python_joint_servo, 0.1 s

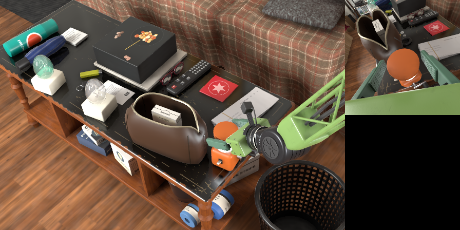R joints -4 58 94 33 -31 162, 1122 6 125, 81 -23 -54, -27 -96 0, 90. Torso joints 377. Camera 717 704 1074, 44 -53 -73, -83 -56 -9
arm.servo_j([-0.070, 1.005, 1.635, 0.576, -0.542, 2.825])
arm.gripper.move(0.090)
torso.move(0.377)

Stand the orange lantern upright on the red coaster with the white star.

arm.servo_j([-0.070, 1.005, 1.634, 0.578, -0.540, 2.823])
arm.gripper.move(0.060)
